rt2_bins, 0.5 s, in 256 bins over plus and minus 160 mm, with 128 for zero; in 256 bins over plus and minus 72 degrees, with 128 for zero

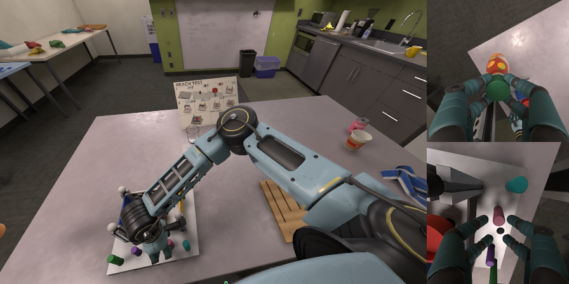R 306 64 836, -1 0 -100, -100 9 1, 29, tips 19 -23 131, 19 23 131, -19 16 129, -19 -16 129. L 491 471 1146, 0 0 -100, 74 -67 0, 16, tips 19 16 130, 19 -16 130, -19 -12 130, -19 12 130. Base. Camera 128 -32 1425, 64 -31 -71, -43 -90 0

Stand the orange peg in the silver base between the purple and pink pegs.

0 134 110 205 129 127 128 187 128 128 128 128 127 128 128 130 128 128 127 128 128 128 128 128 128 128 254 128 128 128 128 128 128 128 128 128 128 128 128 128 128 128
